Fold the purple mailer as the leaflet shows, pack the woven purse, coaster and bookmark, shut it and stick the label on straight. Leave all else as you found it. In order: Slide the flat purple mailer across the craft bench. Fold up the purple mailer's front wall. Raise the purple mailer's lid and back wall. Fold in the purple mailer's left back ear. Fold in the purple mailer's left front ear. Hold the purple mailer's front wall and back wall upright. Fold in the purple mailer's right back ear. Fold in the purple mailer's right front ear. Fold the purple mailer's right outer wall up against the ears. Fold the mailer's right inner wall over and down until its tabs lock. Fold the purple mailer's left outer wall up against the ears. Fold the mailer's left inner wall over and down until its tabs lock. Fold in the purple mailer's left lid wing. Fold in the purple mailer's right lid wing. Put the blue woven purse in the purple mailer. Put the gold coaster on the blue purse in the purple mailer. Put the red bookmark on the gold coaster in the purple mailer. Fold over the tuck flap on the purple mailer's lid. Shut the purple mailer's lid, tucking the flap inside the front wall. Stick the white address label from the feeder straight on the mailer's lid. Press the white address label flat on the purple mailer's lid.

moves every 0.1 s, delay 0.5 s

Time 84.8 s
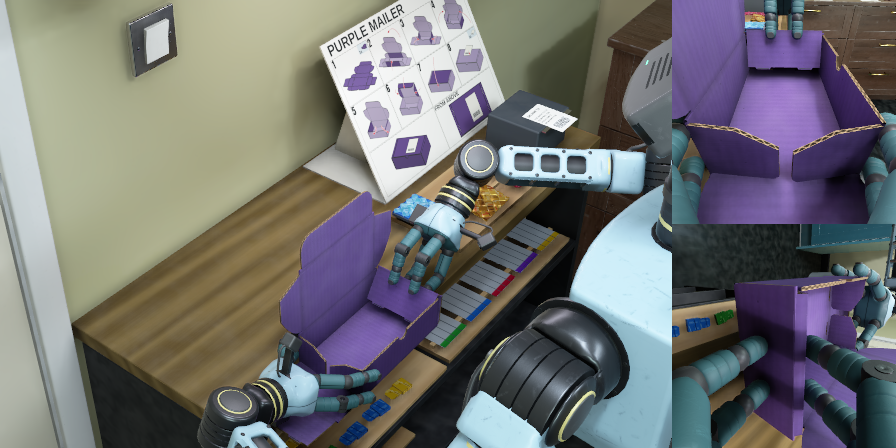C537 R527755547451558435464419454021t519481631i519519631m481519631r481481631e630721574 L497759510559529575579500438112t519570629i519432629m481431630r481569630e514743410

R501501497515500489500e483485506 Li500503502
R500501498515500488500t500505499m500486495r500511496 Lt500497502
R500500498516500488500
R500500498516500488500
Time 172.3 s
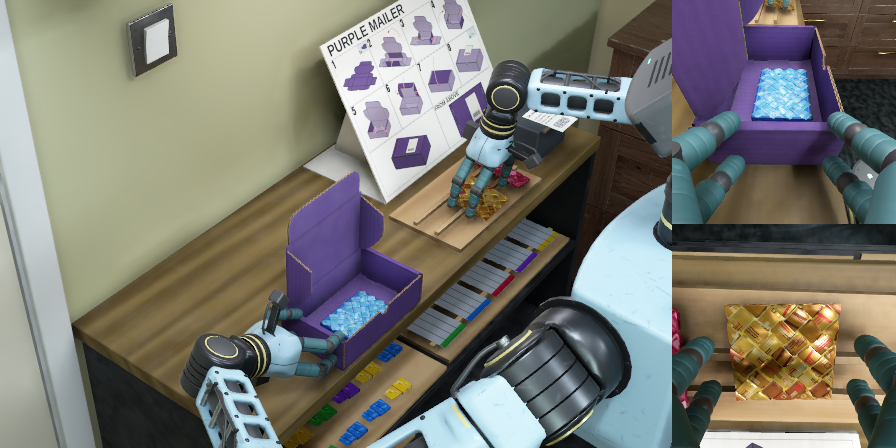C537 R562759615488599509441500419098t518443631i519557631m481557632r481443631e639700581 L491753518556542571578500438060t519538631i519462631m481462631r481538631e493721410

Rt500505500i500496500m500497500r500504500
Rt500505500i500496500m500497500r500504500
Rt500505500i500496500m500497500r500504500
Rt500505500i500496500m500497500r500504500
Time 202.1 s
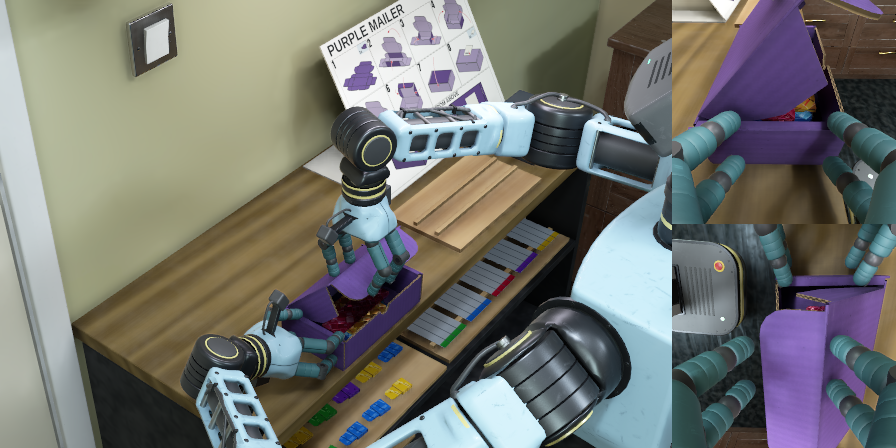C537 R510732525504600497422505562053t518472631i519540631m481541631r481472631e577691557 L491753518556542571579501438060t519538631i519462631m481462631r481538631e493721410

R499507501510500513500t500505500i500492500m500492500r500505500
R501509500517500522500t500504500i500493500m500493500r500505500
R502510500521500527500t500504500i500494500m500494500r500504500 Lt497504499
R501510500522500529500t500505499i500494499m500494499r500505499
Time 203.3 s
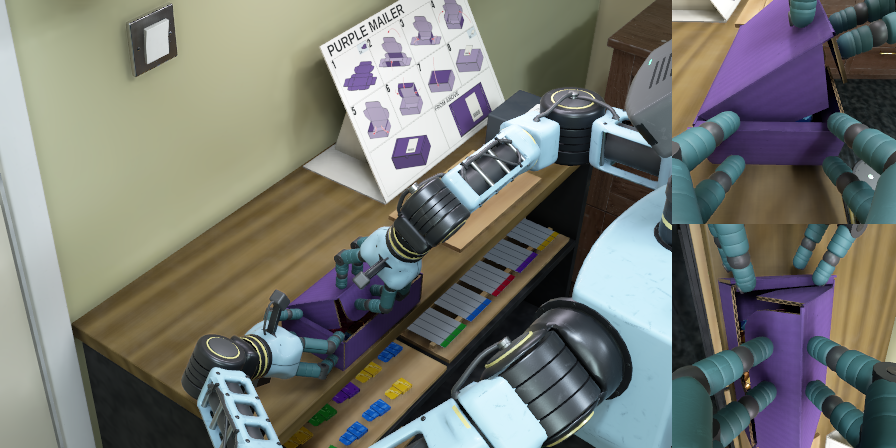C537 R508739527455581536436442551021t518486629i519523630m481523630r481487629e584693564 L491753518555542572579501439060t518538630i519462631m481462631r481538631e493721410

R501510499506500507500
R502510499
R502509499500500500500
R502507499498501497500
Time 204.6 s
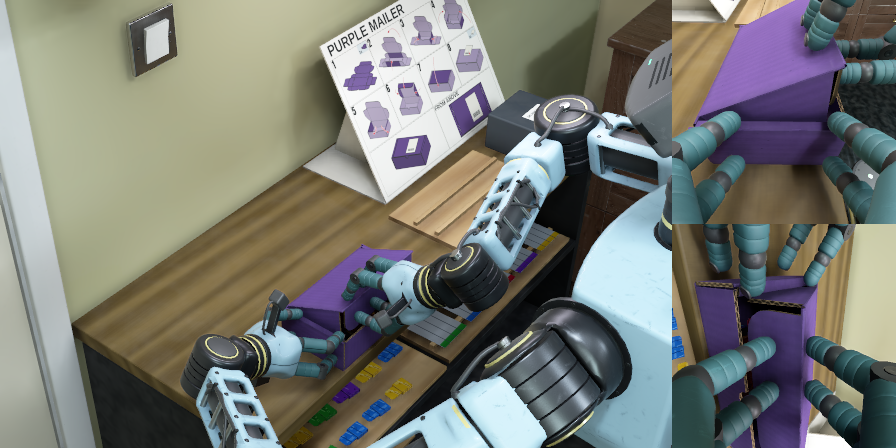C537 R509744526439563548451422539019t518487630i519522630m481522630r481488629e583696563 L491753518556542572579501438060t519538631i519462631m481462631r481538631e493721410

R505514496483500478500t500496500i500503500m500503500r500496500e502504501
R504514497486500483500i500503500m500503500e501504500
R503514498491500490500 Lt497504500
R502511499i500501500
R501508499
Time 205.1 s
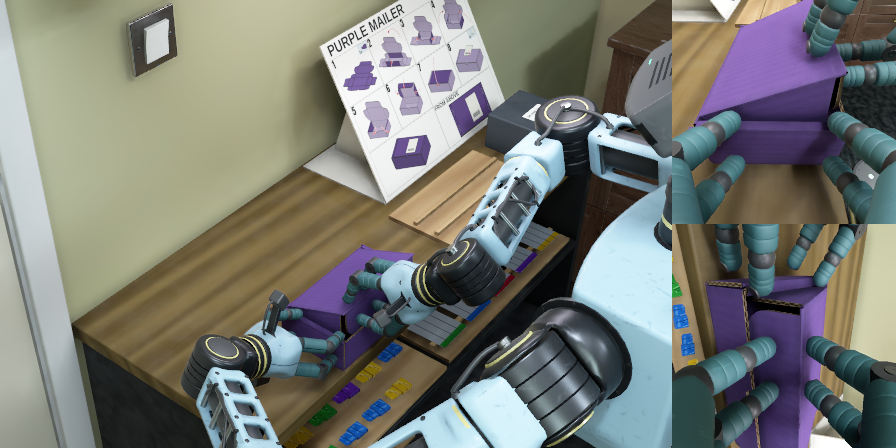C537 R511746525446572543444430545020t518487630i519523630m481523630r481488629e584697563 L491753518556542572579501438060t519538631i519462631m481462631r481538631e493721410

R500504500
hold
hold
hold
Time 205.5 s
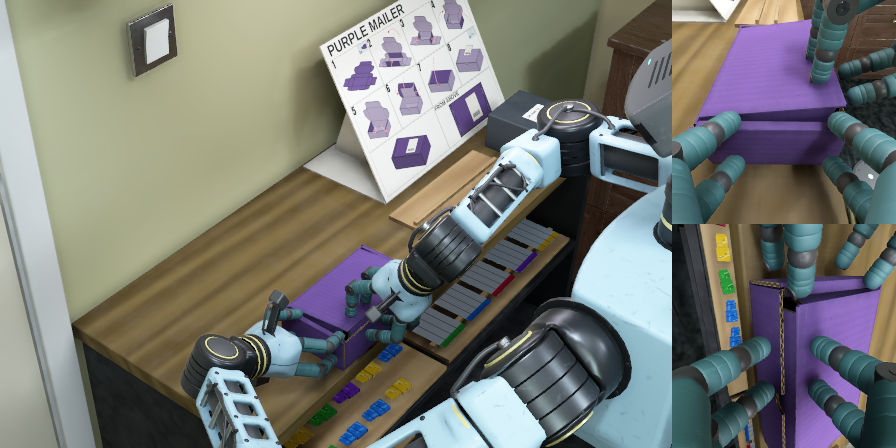C537 R512751523460586532433449554027t518483630i519526630m481527630r481484629e584698564 L491753518556542571579501438060t519538631i519462631m481462631r481538631e493721410

R500498500m500499500
R500494501501500501500t500498501i500500501r500497502
R501485503503500503500t500503499i500493499m500492499r500505499
R503476507506500507500t500504499i500492499m500491499r500506499
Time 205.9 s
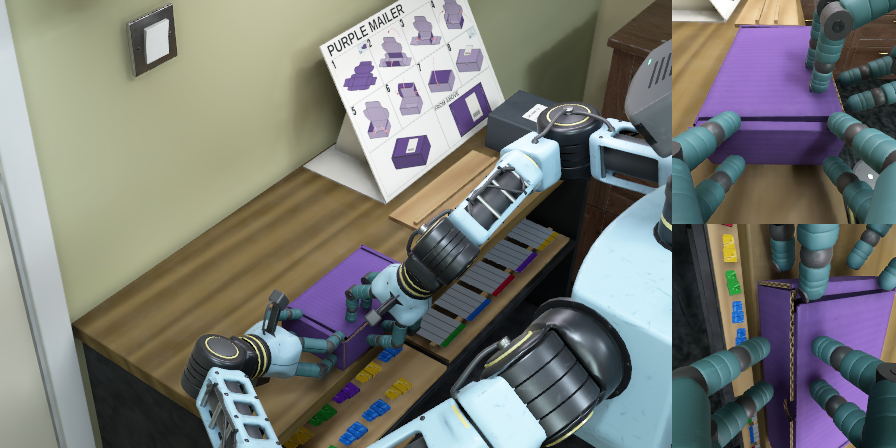C537 R512752523460586531433450554028t518483630i519527630m481527630r481484629e584699563 L491753518556542571579501438060t519538631i519462631m481462631r481538631e493721410

R507470519509500512500t500506498i500490498m500491498r500509497
R511469530512500515500t500496502i500498501m500498501r500495502
R513473534512500515500t500497502i500500501m500500501r500496502e525484522
R513480530511501513500t500495502i500501502m500500502r500492503e523487519
R508488520507501509500
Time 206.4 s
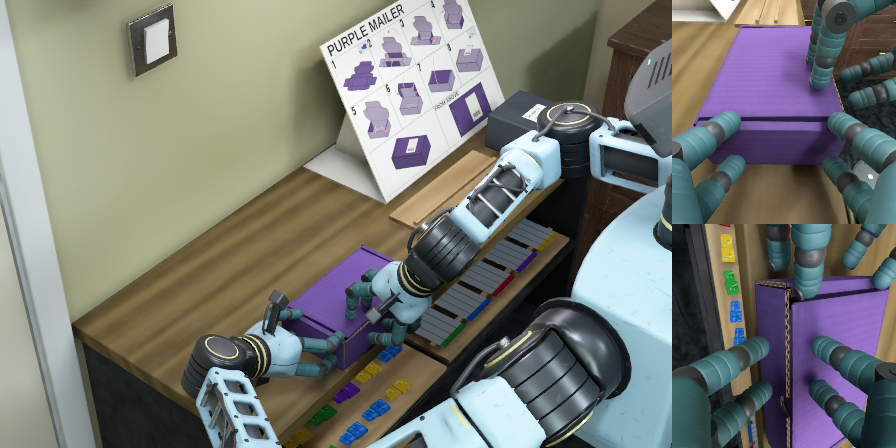C537 R512749524459585533434447553025t518483630i519524630m481524630r481485630e585697564 L491753518556542571579501438060t519538631i519462631m481462631r481538631e493721410

hold
Rr500498500
hold
Lt498504500
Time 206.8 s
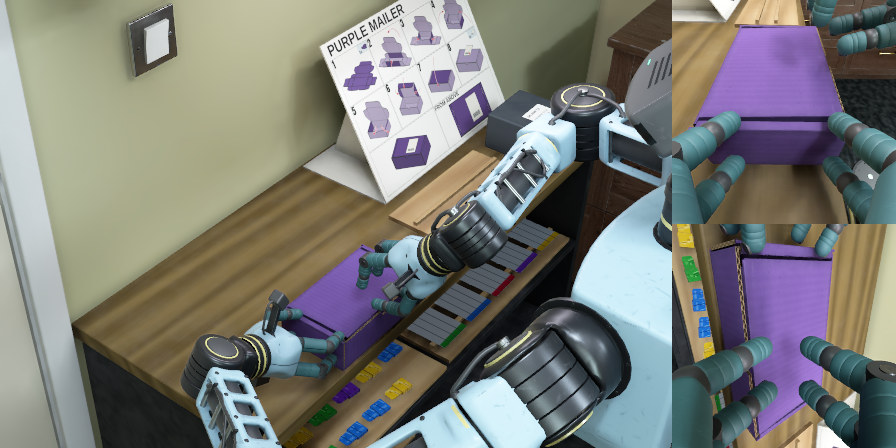C537 R516739533445572543444431545021t518483631i519520630m481520630r481485630e592692571 L491753518556542571579500438060t518538631i519462631m481462631r481538631e493721410

hold
Rt500497501i500502501m500503501r500498501
Rt500486503i500513503m500514503r500486503
Rt500470504i500530504m500531504r500470504
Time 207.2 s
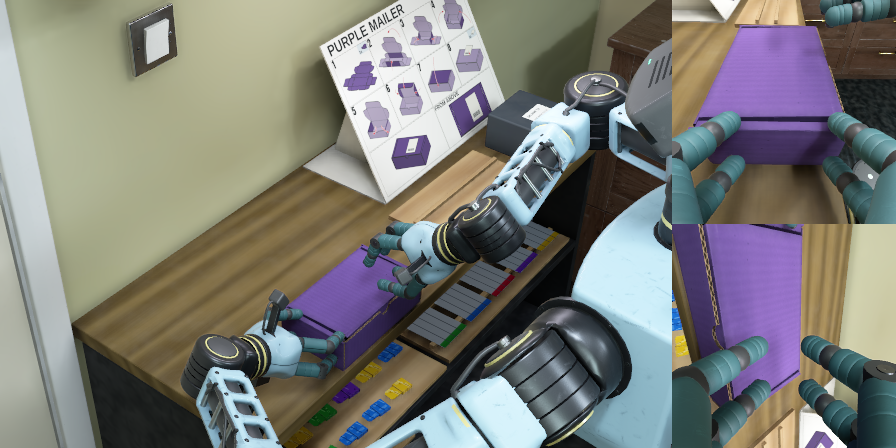C537 R517737537442567546448426542022t518481631i519520631m481519631r481481631e594691572 L491753518556542571579501438060t518538631i519462631m481462631r481538631e493721410

Rt500460500i500540500m500540500r500459500
Rt500468497i500535497m500535497r500466497
Rt500480496i500523496m500523496r500477496
hold
Rt500496499
Ri500502499m500502499 Li500498500
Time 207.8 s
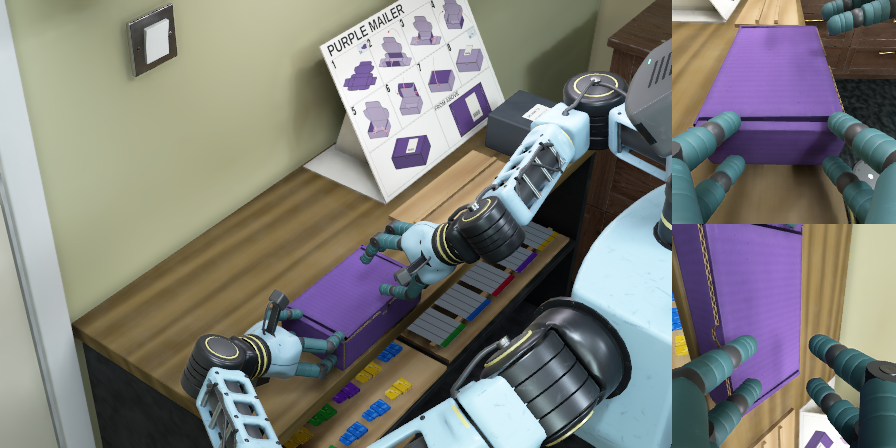C537 R517737537442567547448426542059t518461635i519536635m481536635r481464635e594691572 L491753518556542571579501438060t519538631i519462631m481462631r481538631e493721410

R502500506t500511500i500489500m500489500r500511500 L502504498
R505499515501500501500 L502496496
R509498531503500503500t500511499i500489499m500489499r500510499 L501488495498503503500t497517500i500486500m500488500r500512500
R515496547505500505500t500510499i500491499m500491499r500509499e544495523 L498480496499506506500t497529498i500475499m500480500r500520500
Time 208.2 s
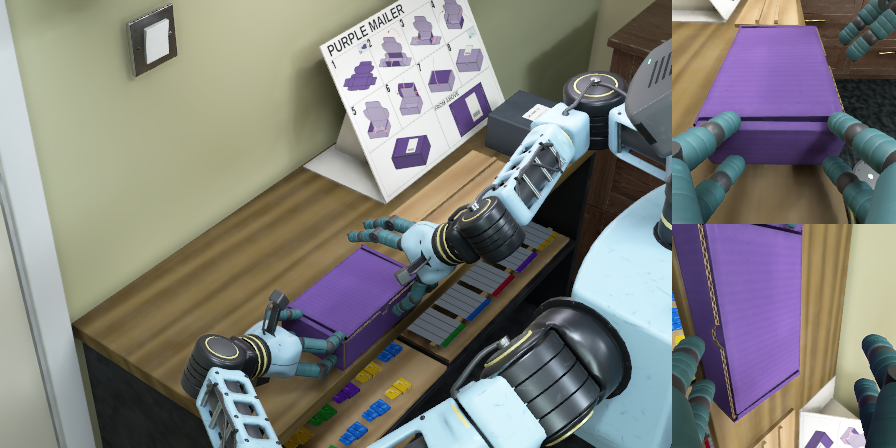C537 R517737537442567546448426542112t518435631i519565632m481565632r481435632e594691572 L491753518556542571579501438060t519538631i519462631m481462631r481538631e493721410

R522495562505500507500t500511499i500490499m500490499r500510499e560494525 L495477498500513511500t500520499i500481500
R527494571506500508500t500512500i500489500m500489500r500511500e571494523 L492479501499521516500t502506499i500490499
R529495575506500507500t500513500i500488500m500488500r500512500e575494517 L490482503499527520500t503497501i500499500
R531496575506500507500t500513500i500488500m500488500r500512500e576496509 L488483503499529521500t502496501
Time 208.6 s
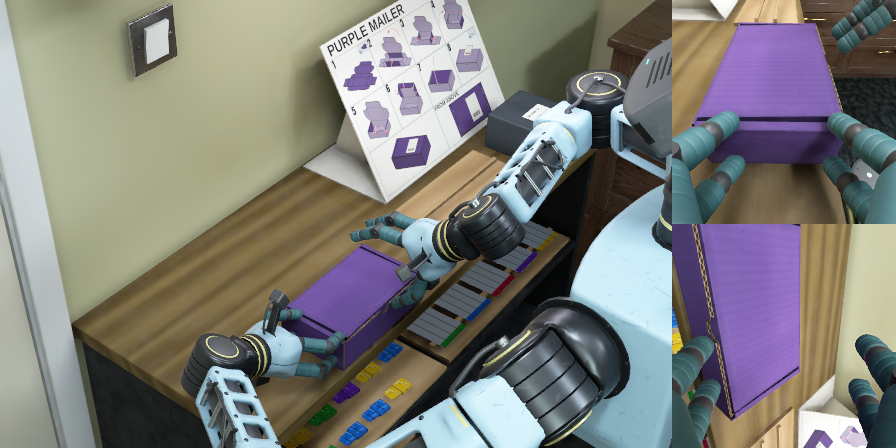C537 R518737542441566547449425541094t518445632i519555632m481555632r481445632e598691575 L491753517556544570578500438068t517543631i519459631m481461631r481540631e493720409

R534496572505500506500t500512500i500488500m500488500r500512500e576496502 L488483502499530522500
R536496568504500505500t500512500i500488500m500488500r500512500 L487481502500531523500
R541497563t500512500i500488500m500488500r500512500 L488480502500531523500
R545499559502500502500t500511500i500488500m500488500r500512500 L488481502499530522500
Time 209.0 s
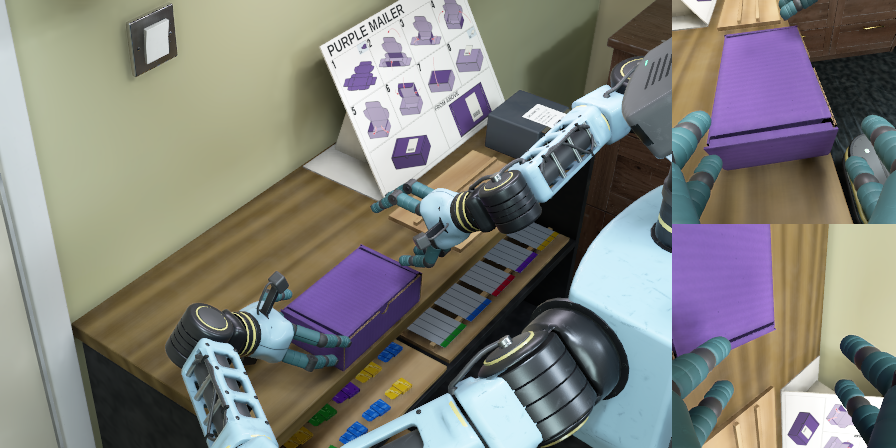C537 R526735564436557551455418536069t518459631i519544631m481544631r481456631e620689582 L488746517561554558563512423103t518560631i519441631m481443631r481557631e489716416

R551500555t500505500i500489500m500489500r500512500 L491485501499523517500
R557500553t500503500i500495500m500495500r500505500 L495491501499514511500
R562499551t500501500i500498500m500498500r500502500
R565499549t500505499i500494498m500494498r500506498
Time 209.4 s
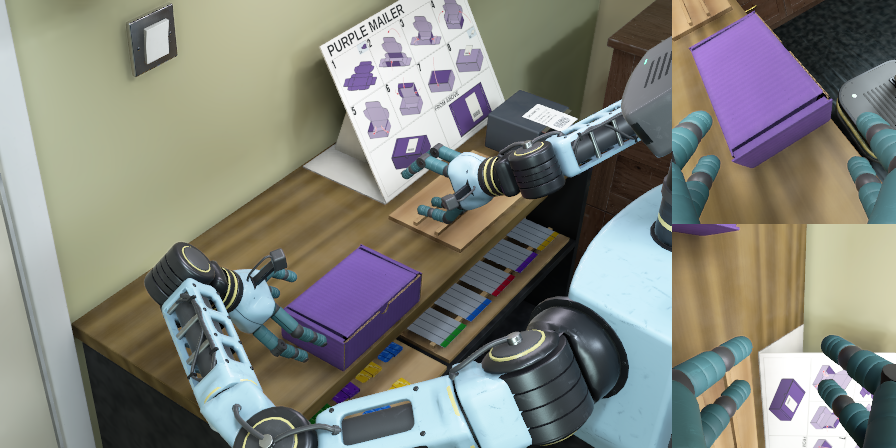C537 R537733588432551553460414532040t518474631i519530631m481530631r481469631e646688581 L483740517562570536527524407100t519559631i519442631m481442631r481558631e485711430

R566499548t501500500i500499500m500499500r500501500
R567500547t500504499i500493498m500493498r500508498
R567500546t500498501i500500501m500500501r500500501e531497468
R568500545500500500500e524492473 Le500500502
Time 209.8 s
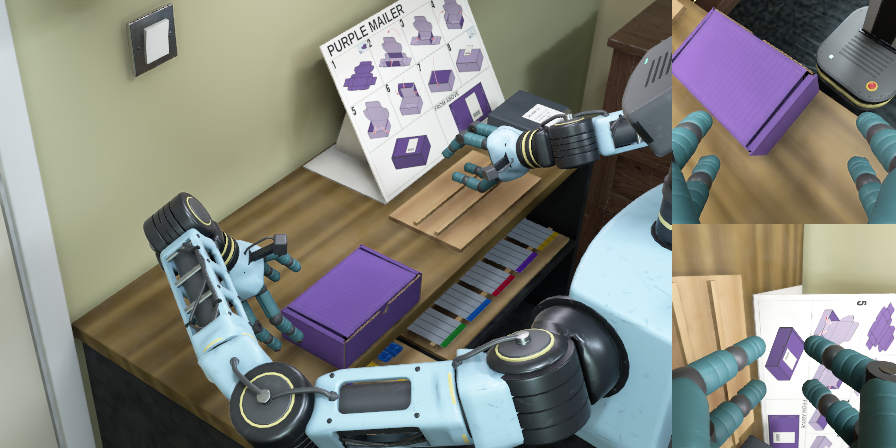C537 R556733607432550554461413531025t518480631i519522631m481522631r481478631e668689572 L481736518556580523503526403100t519558631i519442631m481442631r481558631e484706437

R568498543i500502501m500502501e517489478 Le500499501
R568498542t500499500e513494482
R564497539501501500500r500499500e510505486
R557497534e507515489 Le501502501
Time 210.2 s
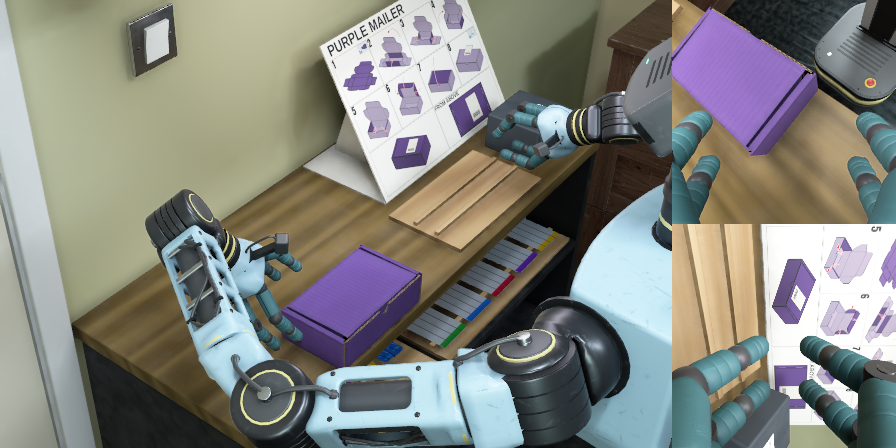C537 R579734623432550553461414531018t519483630i519517630m481517630r481483630e683688559 L481737517556580523502526403100t519558631i519442631m481442631r481558631e484706438

R547498527
R534498518
R522500511
hold
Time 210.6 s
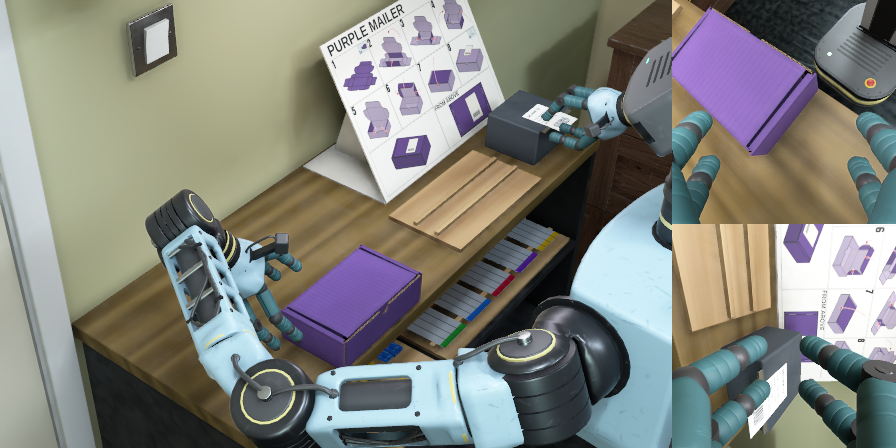C537 R602734637432551553460414532022t519481631i519519631m481519631r481481631e688686552 L481737517556580523503526403100t519558631i519442631m481442631r481558631e484706437

hold
hold
hold
hold
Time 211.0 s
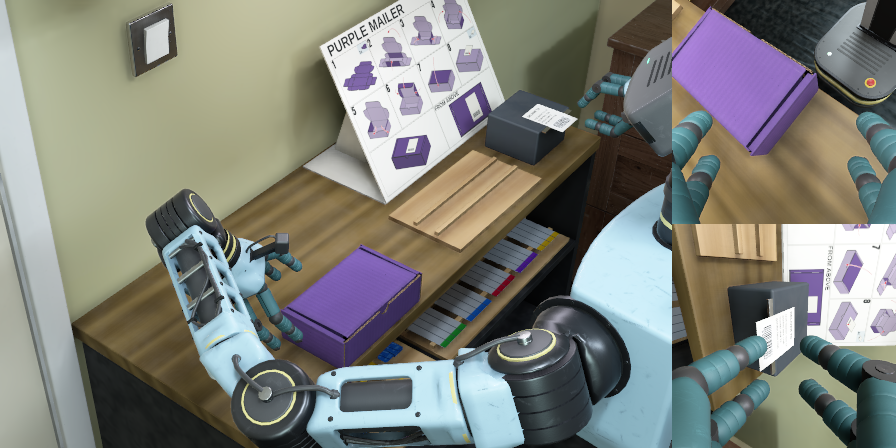C537 R616733645432550554461413531022t519481631i519519631m481519631r481481631e690691550 L481737518556580523502525403100t519558631i519442631m481442631r481558631e485706438

hold
R500497497 L500500498
hold
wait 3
R497514501503500504500t500501500i500499500m500499500r500501500
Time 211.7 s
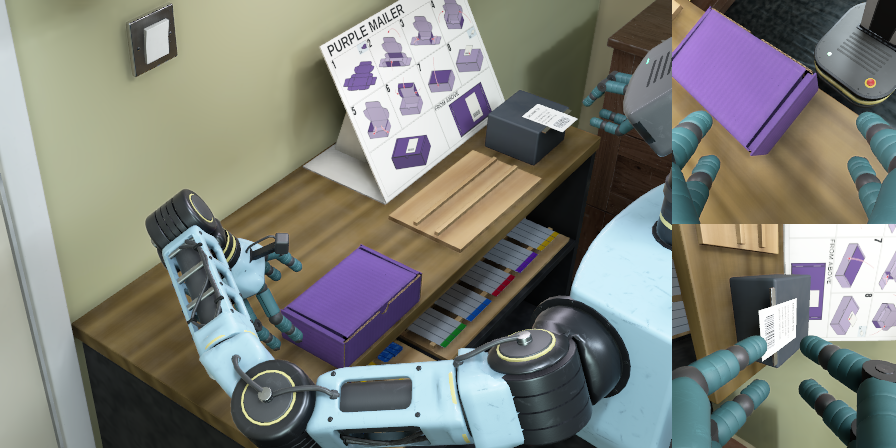C537 R617734646432550554461414531022t519481631i519519631m481519631r481481631e690691550 L481737518556580523503526403100t519558631i519442631m481442631r481558631e485706438

R495529504506500508500
R491537507507500509500t500504499i500494498m500494498r500506498
R488535509507500508500t500503500i500498500m500498500r500502500
R483524512504500505500t500503499i500495499m500495499r500505499
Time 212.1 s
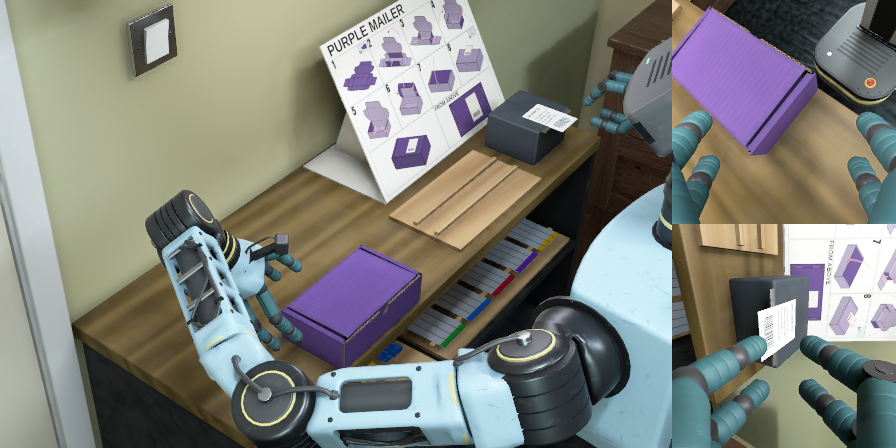C537 R617733645432550554461414531022t519481631i519519631m481519631r481481631e690691549 L481737517556580523503526403100t519558631i519442631m481442631r481558631e485706438

R480513513t500503501i500497501m500497501r500503501
R482504512t500504500i500496500m500496500r500504500e485494522
R487500509i500497501m500497501r500504501e489484519
R492500505t500505500i500496500m500496500r500505500e492485514 L500499498
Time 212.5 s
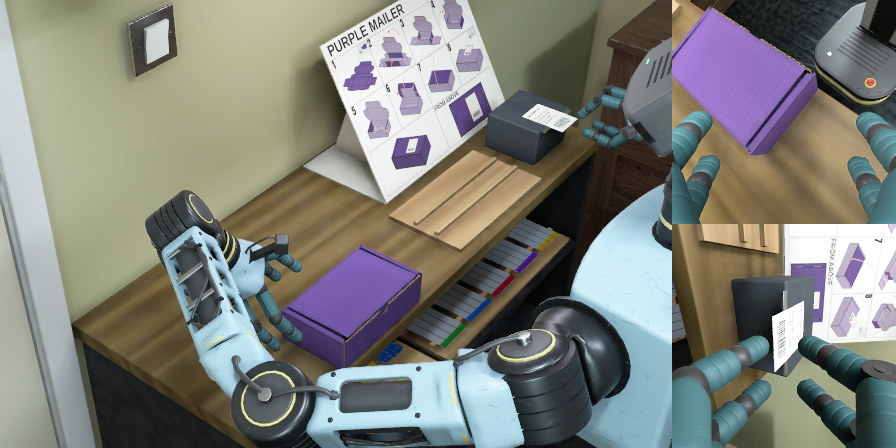C537 R614743648428540557469408525016t519484631i519516630m481516630r481484630e687700551 L481737517556580523503526403100t519558631i519442631m481442631r481558631e485706438

Rt500505500i500496500m500496500r500505500
Rt500505500i500495500m500495500r500505500
R500498499t500505500i500495500m500495500r500505500
Rt500504500i500495500m500495500
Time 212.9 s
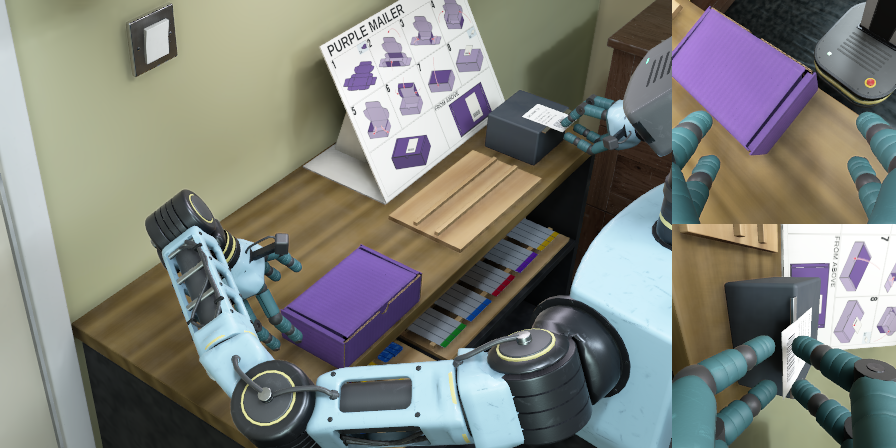C537 R608747653427537557471407523009t519487631i519512631m481512631r481488631e683701557 L481737517556580523503526403100t519558631i519442631m481442631r481558631e485706437

Rt500502499i500497498m500497498r500504498 L500500499
Rt500505497i500492496m500492496r500508496
Rt500508495i500487493m500487493r500512493
Ri500488494r500511494
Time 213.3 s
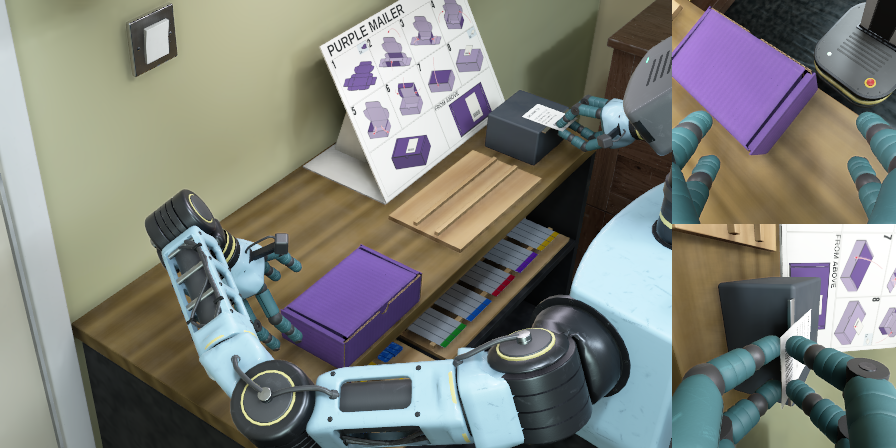C537 R607747653427538557471407524000t519492631i519508631m481508631r481493631e682699559 L481737517556580523503526403100t519558631i519442631m481442631r481558631e484706437

Rm500488494
hold
hold
R501497498
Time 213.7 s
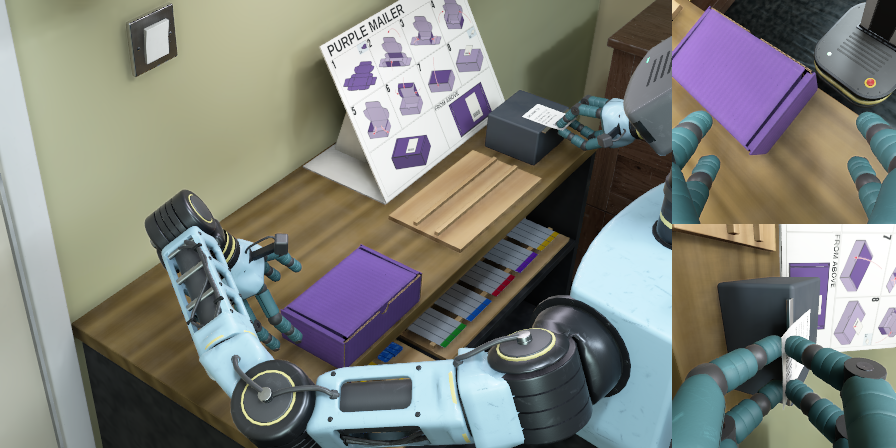C537 R607747654427537557471407523000t519494631i519507631m481507631r481495631e682699559 L481737517556580523503526403100t519558631i519442631m481442631r481558631e485706438

R501493498
R501487498
R501480498
R502471497500500499500
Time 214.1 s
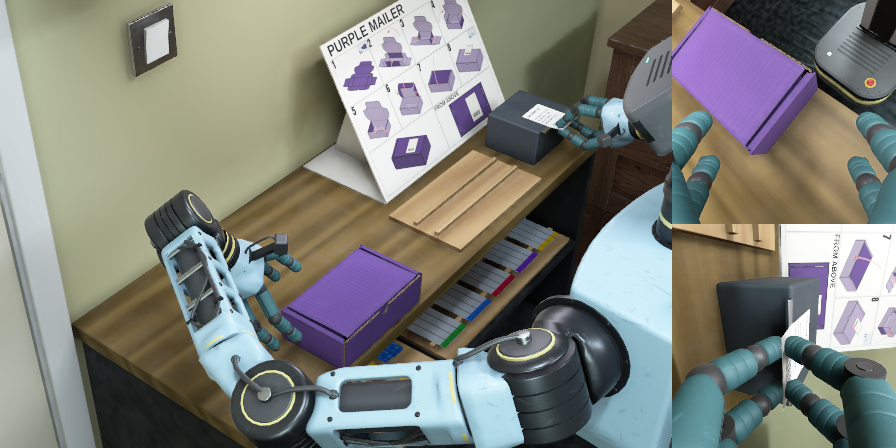C537 R607747654427537557471407523000t519494630i519507630m481507631r481495630e682699559 L481737517556580523503526403100t519558631i519442631m481442631r481558631e485706437

R502465497499500498500t500505498
R499471495498500497500
R494481493498500497500
R485490487498500498500
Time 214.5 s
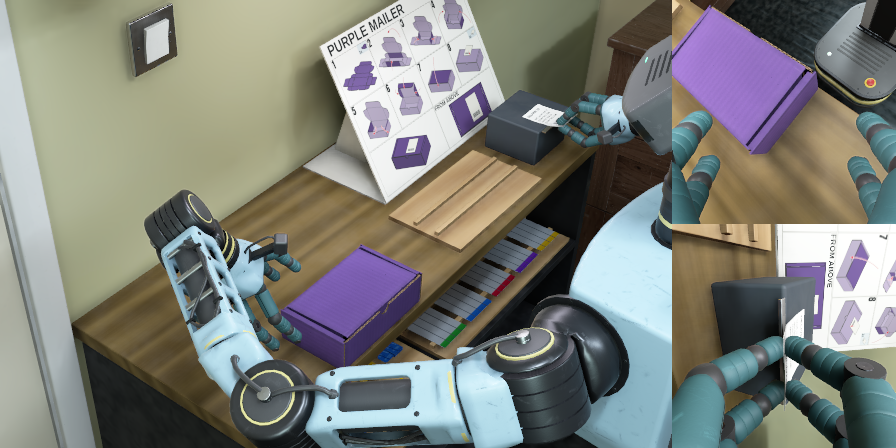C537 R607744654427538557471407524000t519495630i519507630m481507630r481495630e682697558 L481737517556580522503525403100t519558631i519442631m481442631r481558631e485706437

R477494480499500498500
R470497474499500498500
R466497470499499498500e495483504
R464498468498499498500e493482507 Le500501501
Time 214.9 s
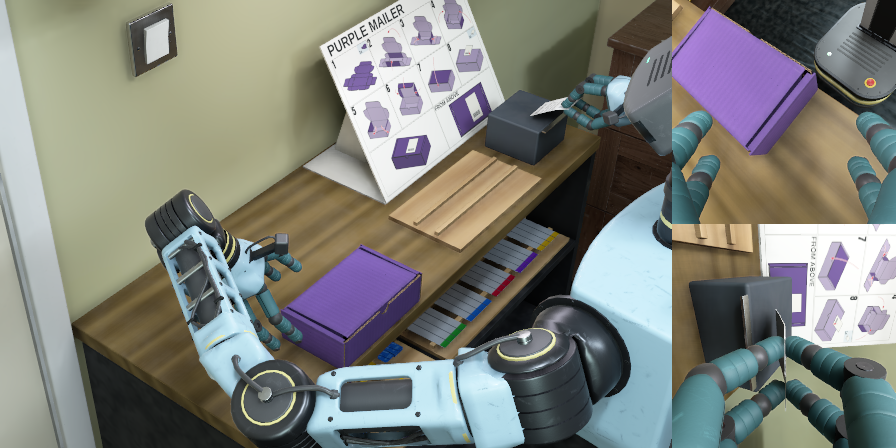C537 R607735652429541557468409526000t519495630i519507630m481507630r481495630e684691557 L481737517556580523502526403100t519558631i519442631m481442631r481558631e485706438

R464498468e494489507
R465499470e495499507
R467498471499499500500
R465498469 Lt500510499i500490499m500489499r500510499
